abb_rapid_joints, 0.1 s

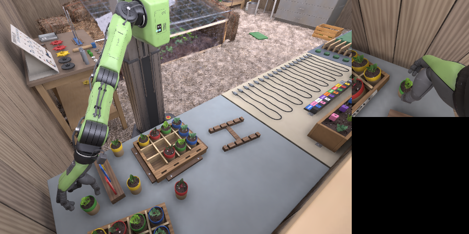R joints 43 47 42 -72 80, 520 -701 914, 25 -6 -97, -24 -97 0, 63, tips 15 8 125, 24 86 126, 7 84 125, -10 40 66. Torso joints 704. Base. Camera 892 -649 1485, -52 50 -69, 71 71 -2
MoveAbsJ [43.3,46.6,42.3,-71.6,80.4], vmax, fine, tool0;
g_MoveTo 62.6;
Set_thumb [14.9,7.5,124.6];
Set_index [24.0,85.9,125.8];
Set_middle [6.7,84.4,125.5];
Set_ring [-9.9,40.3,65.9];
Set_torso [703.6];
Set_base [0.0,0.0,0.0];

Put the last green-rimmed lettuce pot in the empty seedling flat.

MoveAbsJ [42.5,45.9,39.6,-67.5,80.2], vmax, fine, tool0;
g_MoveTo 56.7;
Set_thumb [14.9,11.5,124.6];
Set_index [24.0,81.9,125.8];
Set_middle [6.7,82.1,125.5];
Set_ring [-9.9,40.2,65.1];
